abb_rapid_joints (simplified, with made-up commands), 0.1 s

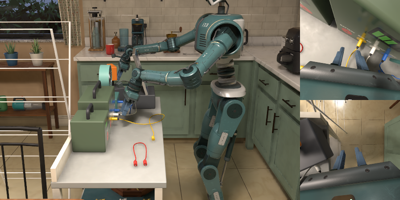R joints 55 40 -54 60 -130 64 3, 638 -392 910, 41 -10 -91, 17 -97 18, 30. L joints 51 45 -66 92 -136 71 62, 552 260 898, 40 6 -91, 27 -96 5, 36. Torso joints 487. Base. Camera 417 1870 1494, 0 -95 -31, -100 0 0
T_ROB_R: MoveAbsJ [54.7,40.4,-54.1,59.9,-129.5,63.9,3.1], v10, fine, tool0;
T_ROB_R: g_MoveTo 30.5;
T_ROB_L: MoveAbsJ [50.7,44.6,-65.8,91.7,-136.5,71.1,62.3], v10, fine, tool0;
T_ROB_L: g_MoveTo 35.7;
Set_torso [487.1];
Set_base [0.0,0.0,0.0];

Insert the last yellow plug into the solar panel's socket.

T_ROB_R: MoveAbsJ [54.7,40.4,-54.2,59.9,-129.5,63.9,3.1], v10, fine, tool0;
T_ROB_L: MoveAbsJ [47.7,48.6,-62.6,97.2,-135.4,78.9,77.7], v300, fine, tool0;
T_ROB_L: g_MoveTo 38.7;
